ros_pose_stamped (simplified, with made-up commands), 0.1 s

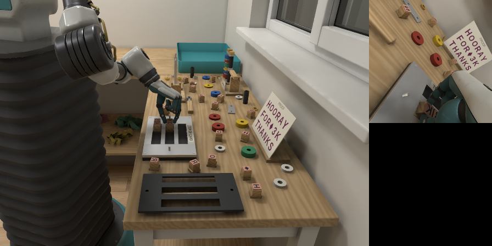R 94 -427 42, -25 -9 -97, 34 -94 0, 8, tips 14 31 124, 15 62 125, 7 45 63, -10 43 56, -22 42 51. Base. Camera -701 -716 473, 85 25 -46, 30 -95 2
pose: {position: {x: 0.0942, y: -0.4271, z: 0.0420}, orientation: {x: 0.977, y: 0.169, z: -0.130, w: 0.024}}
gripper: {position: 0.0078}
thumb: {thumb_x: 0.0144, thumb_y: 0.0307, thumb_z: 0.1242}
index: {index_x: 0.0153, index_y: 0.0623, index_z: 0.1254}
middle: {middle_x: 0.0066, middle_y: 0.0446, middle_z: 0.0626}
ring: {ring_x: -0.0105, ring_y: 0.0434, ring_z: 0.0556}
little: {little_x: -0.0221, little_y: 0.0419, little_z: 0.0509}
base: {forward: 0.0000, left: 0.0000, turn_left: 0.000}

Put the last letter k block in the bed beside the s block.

pose: {position: {x: 0.0938, y: -0.4274, z: 0.0410}, orientation: {x: 0.977, y: 0.170, z: -0.130, w: 0.023}}
gripper: {position: 0.0000}
thumb: {thumb_x: 0.0153, thumb_y: 0.0412, thumb_z: 0.1213}
index: {index_x: 0.0168, index_y: 0.0520, index_z: 0.1223}
middle: {middle_x: 0.0065, middle_y: 0.0441, middle_z: 0.0633}
ring: {ring_x: -0.0107, ring_y: 0.0437, ring_z: 0.0553}
little: {little_x: -0.0215, little_y: 0.0414, little_z: 0.0512}
